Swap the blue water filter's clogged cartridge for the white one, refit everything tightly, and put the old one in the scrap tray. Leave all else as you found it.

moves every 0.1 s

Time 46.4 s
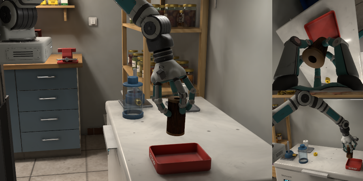C514 R531577484524596484466523591051t500464646i532490646m519527646r481526646l468490646e445458543

R508524464500507499500
R505530478499504499500
R501535491499502499500
R500530499
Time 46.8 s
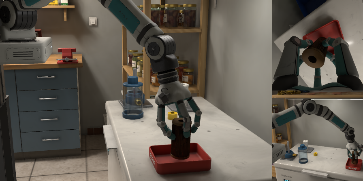C514 R533591475524596483472523593051t500464646i532490646m519527646r481526646l468490646e449473536

R500520501i482504493m489485493r511485492l516504494
R499510502
hold
hold
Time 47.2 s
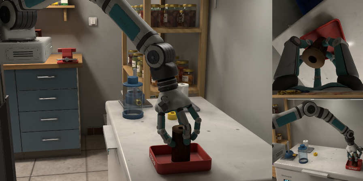C514 R533595475524595483472524593051t500464646i532489646m519527646r481525646l468489646e450476535

hold
R499500501500498501500t500506498i491502497m494493497r506493496l508503497
R499500501499497501500t500500501i499500500m500499500r501500500l501500500
R499500501499497500500t500499500i501500500m500501500r500501500l499500500
R499500501500498500500m500501500r500501500
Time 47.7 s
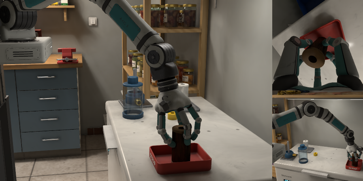C514 R533595475524595482469525592054t500462647i534489646m520528647r481526646l467489646e450476535

R499499501500498501500t500500499m500501500r499501500l499500500
R499496501t500499500i501500500m501501500
R499487501t500495500i505498500m504504500r497504500l495499500
R499476500t500490500i510496500m507508500r493509500l491497500
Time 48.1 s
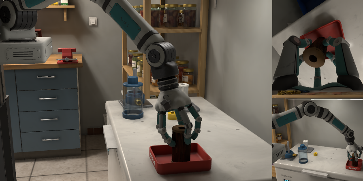C514 R533593475524596483467524591057t500461646i535489646m521529647r480528646l465488646e450475535

R499466501t500489500i511496500m507510500r492511500l489497500
R499462503500499500500t500494500i508498500
R500467511499498499500
R502477522499497499500
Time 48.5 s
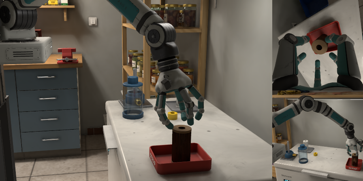C514 R533579477525595483466525590080t500451646i545485646m528539647r472538646l455486646e447466538

R504488535499495499500
R505496544499493498500
R506500551499492498500
R506500555499492497500
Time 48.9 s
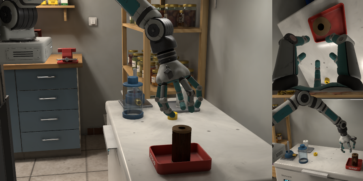C514 R536576495528594484458528586081t500451646i546485646m528539647r472539646l454485646e447457547

R507501557499491497500
R507501558499491497500
R507500557499491498500
R506500556500491499500
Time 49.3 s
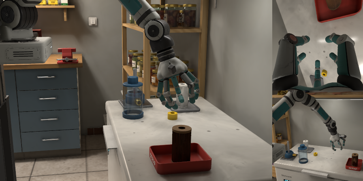C514 R540577519534593486448531580081t500451646i546485646m528539647r472539646l454485646e447451558

R506501555501491500500
R507501554501492501500
R508500554502492502500
R507501554502492503500
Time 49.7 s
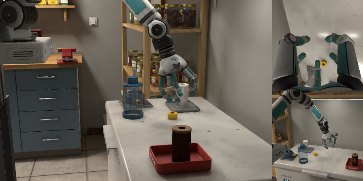C514 R543578543534593491438530573081t500451646i546485646m528539647r472539646l454485646e449450567

R507501552502491504500
R507501552502491505500
R507500551501492505500
R507500551501492506500
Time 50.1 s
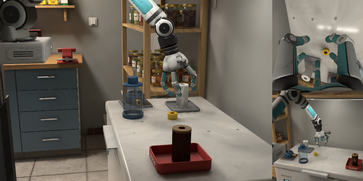C514 R546579566529596497427524565081t500451646i546485646m528539647r472539646l454485646e452451577

R507500551501492506500
R507500550501492506500
R507500549501492507500
R507501549501492508500
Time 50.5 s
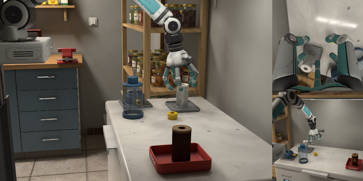C514 R549579589519598500418515555081t500451646i546485646m528539647r472539646l454485646e456456586

R507501549500493508500
R507500548499493507500
R507500546499493507500
R506500543500493507500
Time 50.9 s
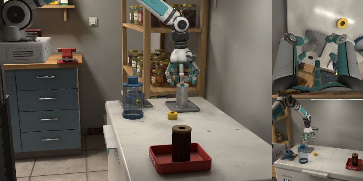C514 R553580610507600500411506546081t500451646i546485646m528539647r472539646l454485646e461466596

R504500533500494506500
R503500522500496504500
R501499511500498502500
R500499503
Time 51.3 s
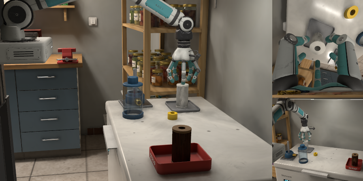C514 R554580621500600500408500540081t500451646i546485646m528539647r472539646l454485646e463474602

hold
hold
hold
R499507499t500503500i497501500m498497500r502498500l503501500
R499516499t500505500i496501500m497496500r503496500l504501500
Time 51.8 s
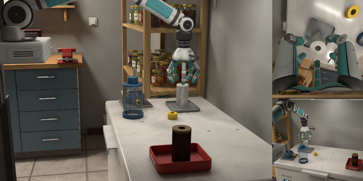C514 R554581621500600500408500540080t500452646i546485646m528539647r472539646l455485646e464475602

R498523499i496501500m497496500
R499525499t500505500i496501500m497496500r503496500l504501500
R499526499t500505500i496501500m497496500r503496500l504501500
R499525499t500505500i496501500m497496500r503496500
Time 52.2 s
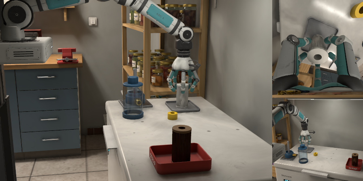C514 R554593621500600500408500540068t500458646i541487646m524534647r475534646l459487646e466481602

R498522500t500505500i496501500m497496500r503496500l504501500
R498517500t500505500i496501500m497496500r503496500
R499509499t500505500i496501500m497496500r503496500l504501500
Rt500505500i496502500m497496500r503496500
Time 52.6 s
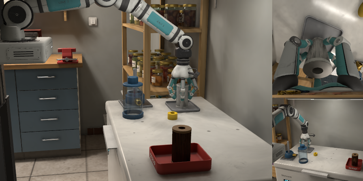C514 R554600622500600500408500540056t500464646i536488646m521529647r479529646l463488646e467486603

Rt500499500i496502500m497496500r503496500l504501500
Ri496502500m501500500r503496500l503501501
R499500499i496501500r500501500l503501500
Ri501500500r500501500l504502500
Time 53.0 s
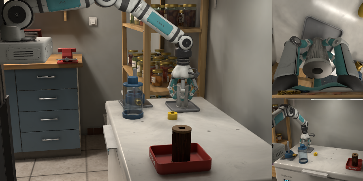C514 R554600622500600500408500540054t500463647i533489647m521528647r480526647l467489647e467486603

Ri501500500l505502500
Rt500502499i497501499m497497499r502497499l502501499
Rt500506498i490503497m494492497r506492497l507502497
Rt500510496i484505494m490487494r509487494l512504494
Rt500510497i484505494m490487494r510487494l514505494
hold
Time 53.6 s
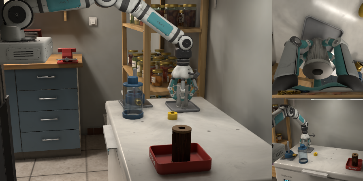C514 R554601622500600500408500540050t500466645i532490646m520527646r481525646l469490646e467486603

R499496499
R498487499
R497476499
R490465501500499500500
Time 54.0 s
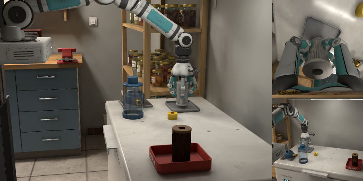C514 R554596622500600500408500540050t500466646i532489646m520527646r481525646l469490646e466482602

R480458504500498500500
R469455507500497500500
R461456509500496501500
R457458509500495501500
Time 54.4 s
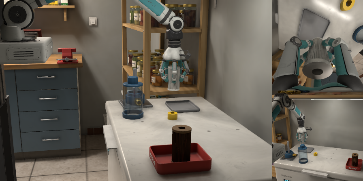C514 R541578625501600500407500536050t500466646i532489646m520527646r481525646l469490646e457461603

R455460510500495501500
R453463510500495501500
R451465511500495500500
R448469511500495500500
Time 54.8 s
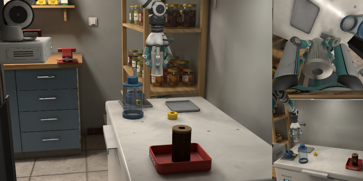C514 R521562630501600500404501529050t500466646i532489646m520527646r481525646l469490646e441441603

R448473511500495501500
R455479510500495501500
R464485508500496501500
R475496505i485506494l514503495
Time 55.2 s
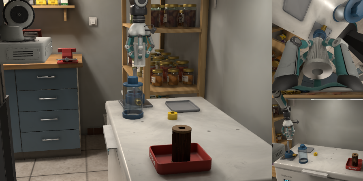C514 R502553634501600500402501522050t500466646i532489646m520527646r481525646l469490646e425430602

R485505503500499501500
R493506501
hold
hold
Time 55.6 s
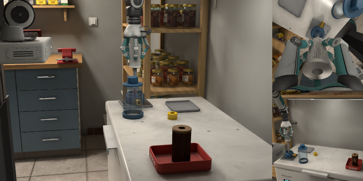C514 R498555635500600500402500521050t500466646i532490646m519527646r481525646l469490646e424430603

hold
R499499499
R499500499
R499504499
R499508499
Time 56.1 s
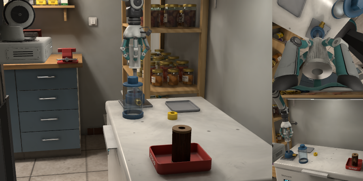C514 R498556635500600500402500521050t500466646i532490646m519527646r481525646l469490646e425430603

R499514499
R500520499
R499528499
R499532499
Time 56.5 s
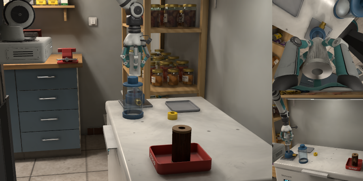C514 R498567636500600500402500521050t500466646i532490646m519527646r481525646l469490646e429433605

R499535499
R499535499
R499534498
R499532498m492488495r510489494l513505495
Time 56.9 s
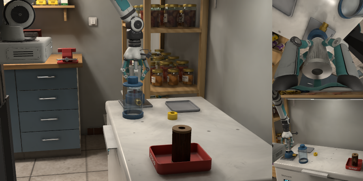C514 R498583635500600500402500521050t500466646i532490646m519527646r481525646l469490646e437441609

R499526499
R499517499
R499508499
hold
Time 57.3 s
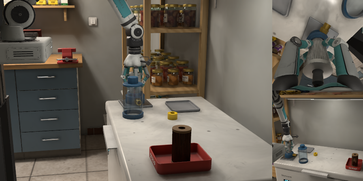C514 R498589636500600500402500521050t500466646i532490646m520527646r482525646l469490646e442445610

hold
hold
R499500499500502500500t500507497i488504495m493491496r507491495l510503496
R499500499500503500500t500502499i496502499m498497499r502497499l503501499
R499500499500503500500t500499500i501500500m500501500r500501500l499500500
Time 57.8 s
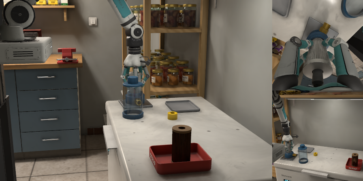C514 R498589636500600500403500524051t500466646i532489646m520527646r481526646l469490646e442445610

hold
R499499498500502500500t500499500i501500500m500501500r500501500
R499496498t500499500m501500500r500501500l499500500
R499487499t500497500i503499500m502502500r498502500l497499500
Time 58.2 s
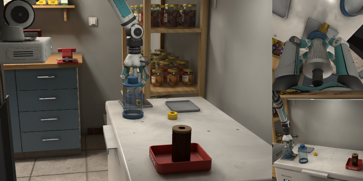C514 R498589635500600500404500526054t500464646i534489647m521529647r480527646l467490646e441445610

R499476499t500495500i506498500m504505500r495506500l493497500
R499465499
R499458499
R500457498501501500500
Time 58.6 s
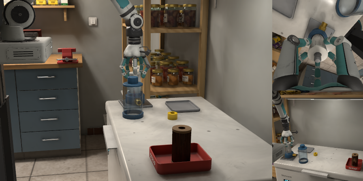C514 R498575636501600500404501526066t500459646i539487647m525533647r476533647l461488646e434438607

R503463497501501499500t500500501m500501500
R512479492502502496500
R522496487503504492500
R532512481504506489500
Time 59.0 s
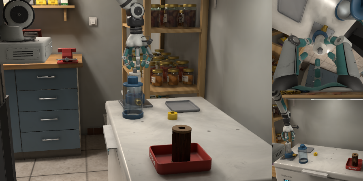C514 R504566633507600503405506530067t500459647i540487647m525534647r476533647l461487646e430434603

R537521477505506486500
R539525473505507486500
R538526470504508488500
R535527465502508492500
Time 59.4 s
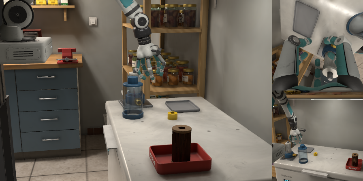C514 R521576622525596508411520541067t500459647i540487647m525534647r476533647l461487646e439440600

R529528461500508497500
R524527458499508502500
R520526456498508505500
R516525455498507508500
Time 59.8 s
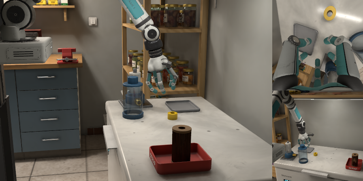C514 R533588605524597504416519551067t500459647i540487647m525534647r476533647l461487646e451450593

R513524455498507510500
R511522456499507512500
R509521459499506512500
R506516467500505510500
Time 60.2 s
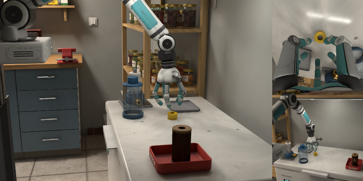C514 R537599586507600500419506559067t500459647i540487647m525534647r476533647l461487646e461464585

R503511477500503507500
R500505488500501504500
R499501496
hold
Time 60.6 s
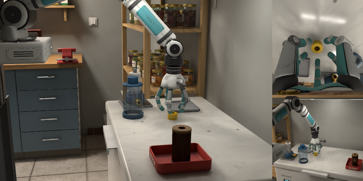C514 R538602580500600501421499561067t500459647i540487647m525534647r476533647l461487646e463470581

R500499500
hold
hold
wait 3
R499498500
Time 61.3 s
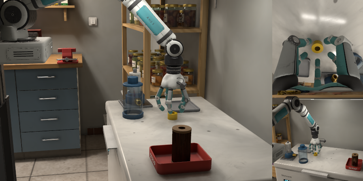C514 R538602580500600500421500561067t500459647i540487647m525534647r476533647l461487646e463470582

hold
R499499500
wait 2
R499503500t500503500i498501500m499498500r501499500l501500500
R499507501t500506500i495502500m497496500r503496500l504501500
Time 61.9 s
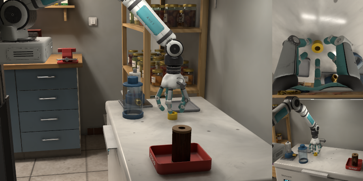C514 R538603580500600500421500561066t500460647i540487647m524534647r476533647l461487646e464470582

R499509501m497496500
R499509500t500506500i495501500m497496500r503496500l504501500
R499509500t500506500i495501500m497496500r503496500l504501500
R499508500t500506500i495501500m497496500r503496500l504501500
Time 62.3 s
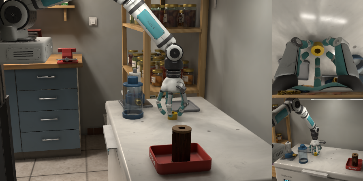C514 R538607580500600500421500561053t500467647i534489647m521529647r479529647l465488646e465473582

R499508501t500506500i495502500m497496500r503496500l504501501
R499508501t500506500i495502500m497496500r503496500l504501501
Rt500506500i495502500m497496500r503496500l504502500
Rt500506500i495502500m497496500r503496500l506502500
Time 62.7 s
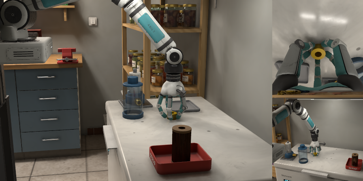C514 R538610581500600500421500561041t500475647i528491647m518524647r482524647l470490647e466475582

R499499499t500506500i495502500m497496500r503496500l506502500
Rt500501500i495502500m499499500r501498500l505502500
Rt500500499i499500500r500500499l506502500
Rr500500499l506502499
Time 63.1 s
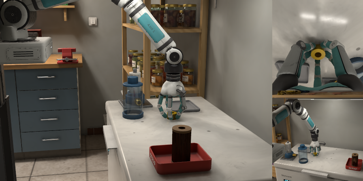C514 R538610581500600500421500561038t500476648i525492647m517523648r483523647l475492647e466475582

Rt500507498i494502498m496494498r504495498l505502498
Rt500510496i489503495m493490495r507491496l508503495
Rt500512495i485505493m490487493r509488494l512504493
hold
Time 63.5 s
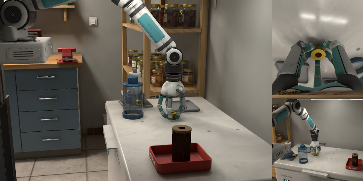C514 R538610581500600500421500561035t500478647i524493647m516523647r484522647l476492646e466475582

R499497500
R498489500
R497478501
R493467508500498500500
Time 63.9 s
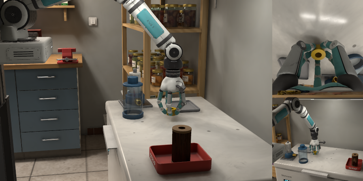C514 R538604581500600501420500560035t500478647i524493647m516523647r484522647l477492646e464472582

R488461516500496500500
R481460525500494500500
R476462532500493500500
R473464536500492501500
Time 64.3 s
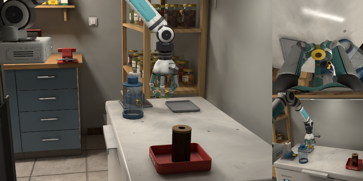C514 R529587593501600500415501553035t500479647i524493647m516523647r484522647l477492646e456456587

R472464537500491501500
R472465537500491500500
R471467538500491500500
R469470540500491501500
